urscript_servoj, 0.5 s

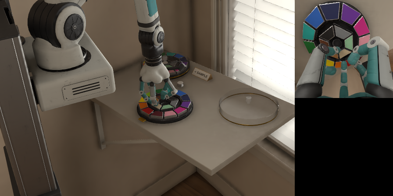R joints -32 49 123 -2 8 -166, 391 204 55, 0 0 -100, -94 -34 0, 32, tips 0 -28 146, 26 -9 108, 13 18 146, -13 18 146, -25 -9 108. Torso joints 874. Base. Camera -103 -1139 956, 27 80 -53, 93 -37 -8
servoj([-0.5544, 0.8577, 2.1474, -0.0405, 0.1339, -2.8904])
rq_move(203)
set_thumb([0.000, -0.028, 0.146])
set_index([0.026, -0.009, 0.108])
set_middle([0.013, 0.018, 0.146])
set_ring([-0.013, 0.018, 0.146])
set_little([-0.025, -0.009, 0.108])
set_torso([0.874])
set_base([0.000, 0.000, 0.0000])

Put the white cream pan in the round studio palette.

servoj([-0.5802, 0.9279, 1.8920, 0.0049, 0.3217, -2.8331])
rq_move(202)
set_index([0.026, -0.009, 0.109])
set_middle([0.013, 0.019, 0.146])
set_little([-0.026, -0.008, 0.109])
set_base([0.000, 0.000, 0.0001])
